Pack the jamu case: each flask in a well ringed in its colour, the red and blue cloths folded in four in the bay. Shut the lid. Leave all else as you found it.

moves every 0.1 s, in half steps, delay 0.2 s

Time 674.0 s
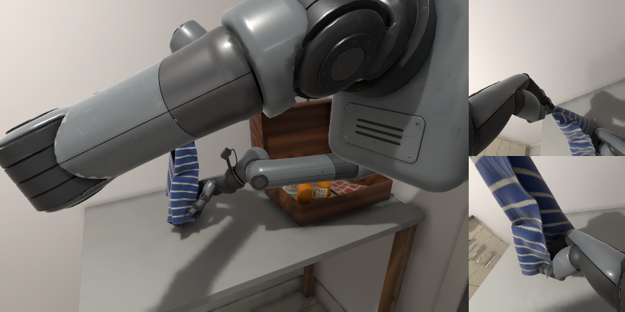C524 R464613421439555443447525581000t516538625i524552625m506551625r487548620e594569410 L460550430489598514561518423000t514454622i524450625m506448623r487453621e451530321

Rt507541477i498474487m500486492
Rt507544474i498473486m500485492
hold
Rt508542476
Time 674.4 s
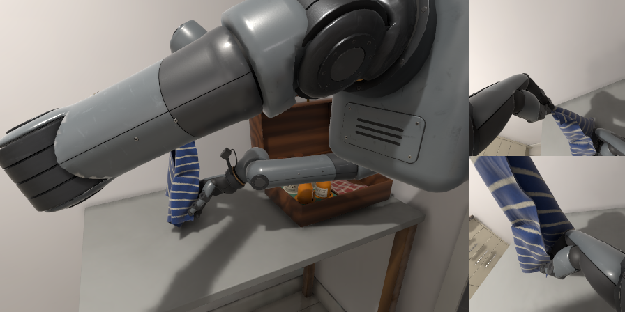C524 R464613421439555443447525581000t516541624i524550625m506550625r487548620e594569410 L460550430489598514561518423000t514454622i524450625m506448623r487453621e451530321

hold
hold
hold
hold
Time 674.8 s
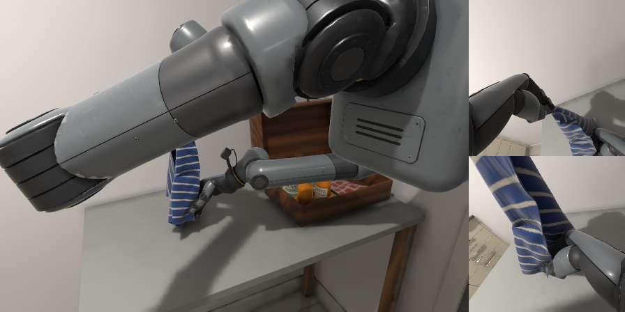C524 R464613421439555443447525581000t515542624i524550625m506550625r487548620e594569410 L460550430489598514561518423000t514454622i524450625m506448623r487453621e451530321

hold
hold
hold
hold
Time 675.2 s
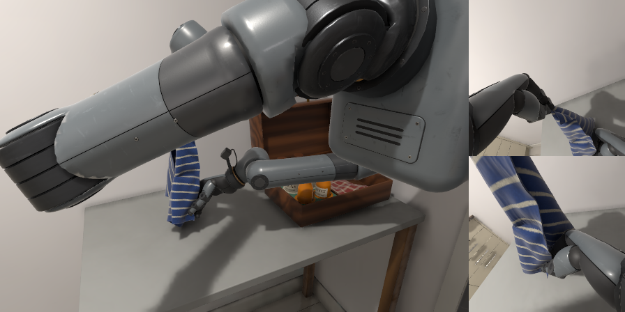C524 R464613421439555443447525581000t515542624i524550625m506550625r487548620e594569410 L460550430489598514561518423000t514454622i524450625m506448623r487453621e451530321

hold
hold
R505488510504502496500 L493500510500502500500
R512474525511504493500 L486502521502506502500
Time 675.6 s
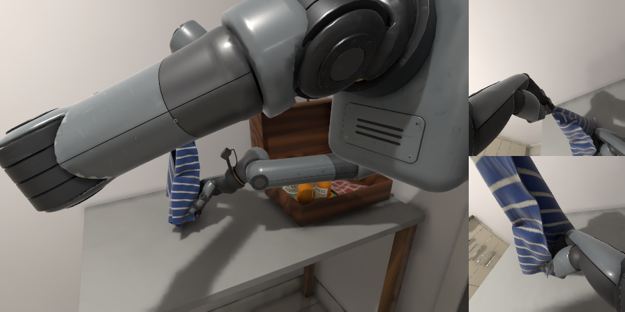C524 R464613421439555443447525581000t515542624i524550625m506550625r487548620e594569410 L460550430489598514561518423000t514454622i524450625m506448623r487453621e451530321

R521460542517506487500e516494525 L479506535504510502500
R528448554521508484500e517490535 L470508546506514502500
R529438562525510482500e511488535 L464508557508518503500
R529436564528510480500 L457508563510520505500
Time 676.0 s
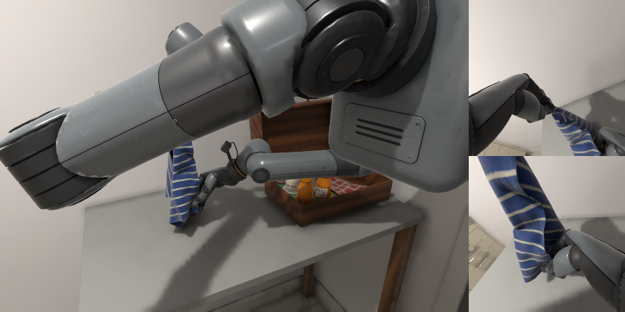C524 R468606428442565451451520585000t515542624i524550625m506550625r487548620e597568415 L456551436489598516556520420000t514454622i524450625m506448623r487453621e451530324

R529436564528510478500 L455510565510520505500e498496528
R531436565528510478500 L455510567510520505500
R531436565530508478500 L455510567510520505500
R531436565530508478500 L459510565510522505500
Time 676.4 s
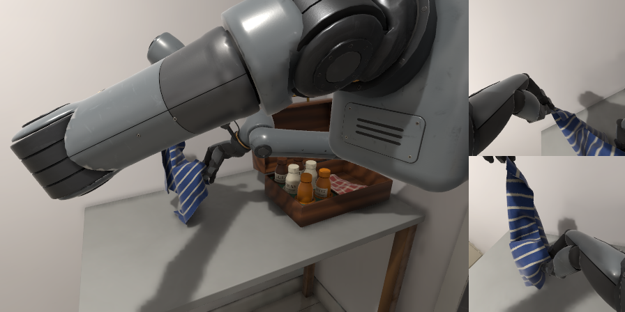C524 R475593443449581471460509591000t515542624i524550625m506550625r487548620e598565422 L447553450489597523543526414000t514453622i524451625m506448623r487453621e450530330

R531436565528510480500 L462518555510520505500
R531438565528510480500e491468541 L467528540510516505500
R529438562528510478500e489466543 L483542509506510502500
R529436562528510478500e487466539 L502552480
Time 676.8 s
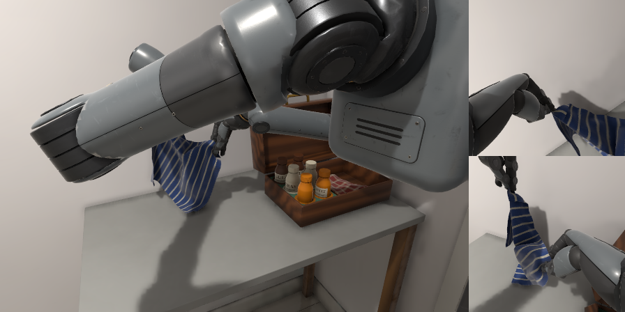C524 R481581456460591490466496594000t515542624i524550625m506550626r487548620e597561428 L439556462490595530530532410000t513452621i524451625m506446624r487453621e451530336

R529436562528510480500e487466537 L509554461500500500500
R531436565528510480500 L514550453498500500500
R531442563528510478500 L516544449496500500500t509470482i499516490r500496500
R530452554528510480500 L516540445494500498500
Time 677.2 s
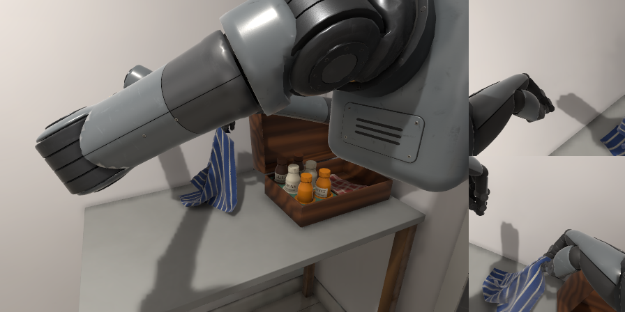C524 R488567471475596512472480594000t515542624i524551625m506550626r487548620e595554437 L437566460491594532526534409000t513451620i523455623m506445624r487453621e452534333

R524494522519506485500 L516538441494500498500t509469481i499516490
R521538486511504493500 L517536439494500498500t507475486i499513493m500511495
R519560455502502496500 L517536439492500497500t505482490i499509495m500509496
R519562439496500498500e522528478 L517538439492500497500t504489494i500505498m500506498
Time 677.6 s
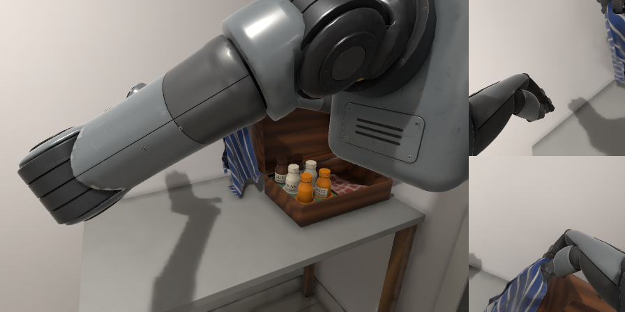C524 R495559482489595531474467591000t515543623i524551625m506551626r487548620e594549442 L441575448492595529526530408000t514450620i523455622m506445625r487449621e453536322

R519556429494500498500e522526476 L516538441494500498500t502497497i500501500m500504499
R522552425492500497500e518528471 L516536443494500498500t501504500i500496502m500501500
R520550421490500497500e516530469 L516536441492500499500t501505501i500496502m500501501
R522548421490500497500e516528469 L516538441492500499500t501504501i500495502m500500501
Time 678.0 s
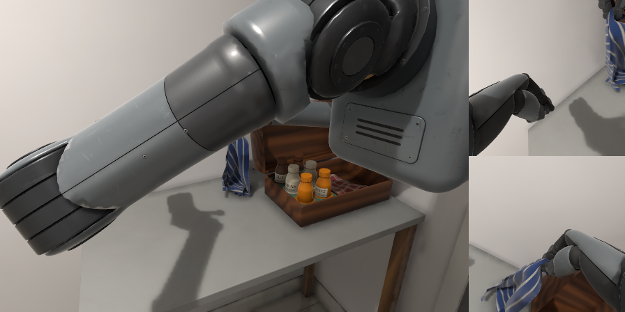C524 R500573468492595530474469591000t515543623i524551625m506551626r487548620e600556436 L445585433494597524527525407000t513452620i523454623m506444625r487449621e456536308

R522546421492500497500e517526467 L516536443494500498500t501503500
R522548423492500497500e515524467 L516534445494500498500t501503500
R522548423492500497500e515524467 L514534447t501503500
R522546425492500497500e513522467 L514534447496500498500i500495501
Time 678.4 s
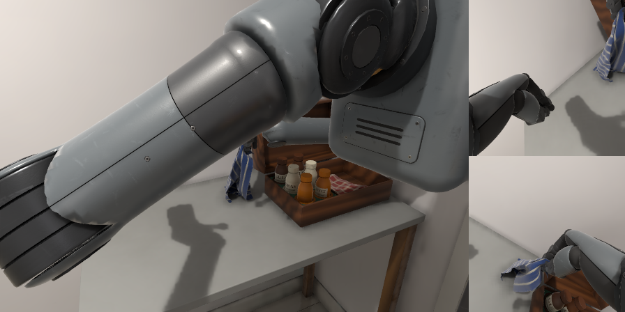C524 R505584451493597524473475593000t515543623i524551625m506551626r487548620e603562428 L449593420495598519527520406000t512454620i524453624m506443626r487449621e459534298

R520544427492500497500e513520467 L516534447494500498500t501503500m500501499
R519544429492500497500e513518467 L514532447494500500500m500502499
R519544429492500497500e511518467 L514534447494500500500
R521542429492500497500e511516467 L516534445494500498500t501501501
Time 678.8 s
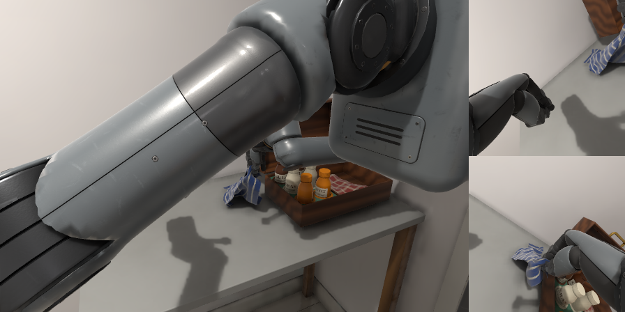C524 R510595434495598518473481594000t515543623i524551625m506551626r487548620e607567421 L452600408496599516527516405000t512456619i524452624m506444626r487449621e463533290

R521544429492500497500e511514467 L516534445494500498500
R519544429492500497500e511514467 L514534447
R519544429494500498500e509514467 L514532449496500500500
R519540435494500498500e508512469 L514530453494500500500m500501499
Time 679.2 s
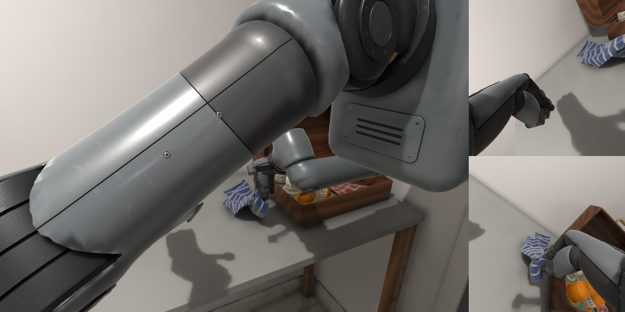C524 R514604418497599513473487595000t515543623i524551625m506551626r487548620e609570414 L456608396497599512527512405000t511457620i523453624m506445626r487449621e467532282

R516532447494500500500e508508475 L511524463t500501500m500502499
R511524461496500500500 L508516475498500498500
R505514480 L503508488i500494501
hold
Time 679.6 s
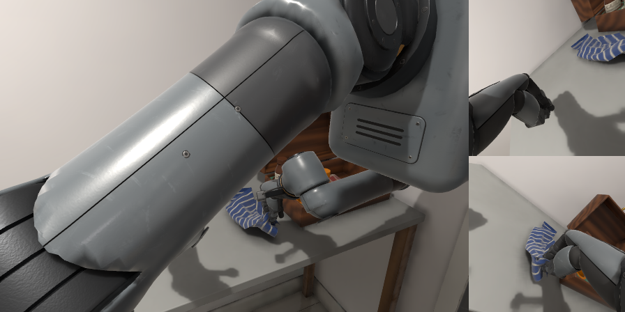C524 R518612405497600509473490596000t515543623i524551625m506551626r487548620e611572408 L459613386497600509527509404000t511457620i523453624m506445625r487449621e471531277

R500500502498500500500
hold
hold
R492484503500498500500 L495498508500502496500i501492502
